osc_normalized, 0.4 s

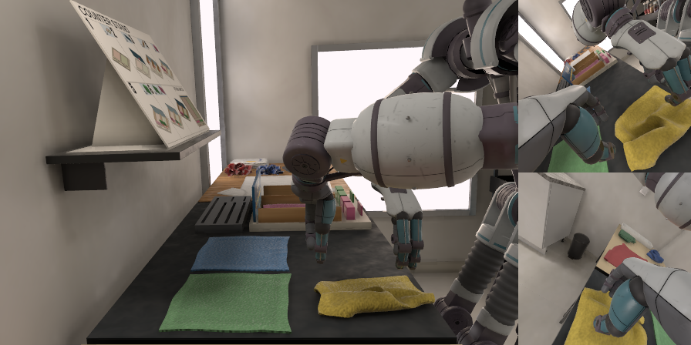R 358 356 92, 0 1 -100, 0 100 1, 52, tips 21 22 153, 30 94 155, 6 95 154. L 538 396 125, 1 0 -100, 1 100 0, 50, tips 21 -23 153, 30 -93 155, 6 -93 155. Base. Camera 597 1208 434, 7 -98 -18, -100 -7 -4

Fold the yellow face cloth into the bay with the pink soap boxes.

[-0.013, -0.156, 0.008, 0.000, 0.000, 0.000, 0.12, 0.000, 0.000, 0.000, 0.000, 0.000, 0.000, 0.000, 0.000, 0.000, -0.009, -0.117, -0.039, 0.000, 0.000, 0.000, 0.16, 0.000, 0.000, 0.000, 0.000, 0.000, 0.000, 0.000, 0.000, 0.000, 0.000, 0.000, 0.000]
